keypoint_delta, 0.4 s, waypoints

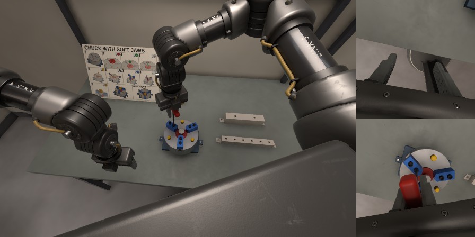R -23 491 363, 0 100 0, 90 0 44, 17. L -199 537 162, 0 100 0, 100 0 -9, 69. Base. Head -17 56. Camera 1510, 0 82 57, 100 0 0

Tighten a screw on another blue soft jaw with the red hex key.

R499496499517500505484500495 L500500500 B500500500
